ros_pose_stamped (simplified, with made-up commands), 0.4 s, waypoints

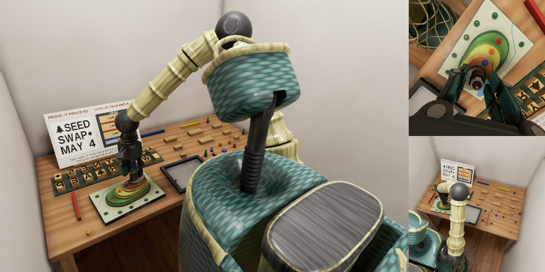R 563 103 119, 0 1 -100, 91 42 0, 43. Base. Camera -219 348 740, 69 -54 -49, -59 -80 5
pose: {position: {x: 0.5631, y: 0.1032, z: 0.1188}, orientation: {x: -0.536, y: -0.844, z: -0.005, w: 0.003}}
gripper: {position: 0.0425}
base: {forward: 0.0000, left: 0.0000, turn_left: 0.000}

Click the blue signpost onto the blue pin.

pose: {position: {x: 0.5635, y: 0.1030, z: 0.1605}, orientation: {x: -0.537, y: -0.843, z: -0.003, w: 0.002}}
base: {forward: -0.0001, left: 0.0000, turn_left: 0.000}
